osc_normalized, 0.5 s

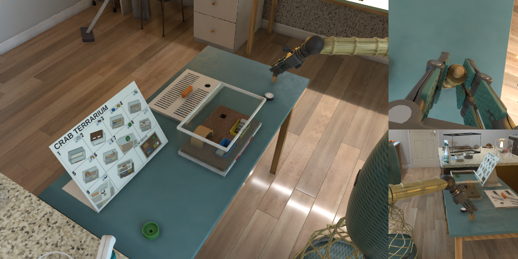R 691 -558 84, 64 3 -77, 5 -100 0, 21. Base. Camera 303 890 1102, 36 -61 -71, -86 -51 0

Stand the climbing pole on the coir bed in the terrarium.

[0.111, 0.534, 0.373, 0.010, 0.002, -0.159, 0.69, 0.000, 0.000, 0.000]
